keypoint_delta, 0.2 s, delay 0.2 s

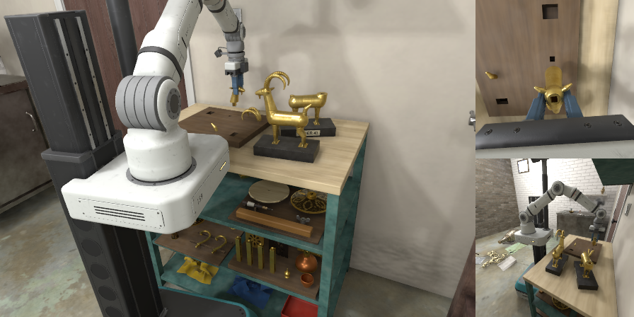R -18 358 1307, 0 100 0, 49 0 87, 29. Base. Camera 497, -3 46 89, 100 6 0

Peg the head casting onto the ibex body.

R584443462510500512487501487 B500500500
